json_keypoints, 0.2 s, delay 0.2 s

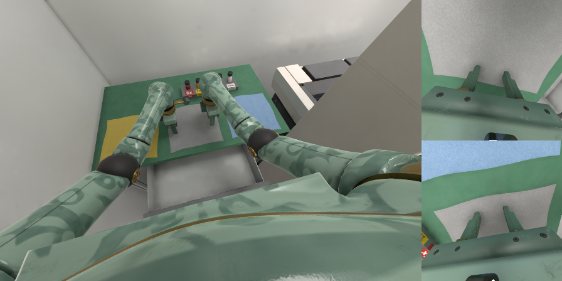R 549 -121 787, 0 0 -100, -100 -1 0, 50. L 546 63 784, 0 1 -100, -100 -1 0, 50. Base. Camera 131 -16 1352, 46 -12 -88, -24 -97 0
{"right": {"points": [549.2, -120.1, 906.6, 583.9, -120.2, 786.6, 514.0, -120.9, 786.7]}, "left": {"points": [546.8, 62.0, 903.8, 511.2, 62.2, 784.0, 581.2, 63.2, 783.6]}, "base": [0.0, 0.0, 0.000]}

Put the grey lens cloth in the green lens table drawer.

{"right": {"points": [549.1, -119.7, 902.4, 583.9, -119.8, 782.4, 514.0, -120.5, 782.5]}, "left": {"points": [547.4, 62.0, 900.1, 511.8, 62.1, 780.3, 581.8, 63.2, 779.9]}, "base": [0.2, 0.0, 0.000]}
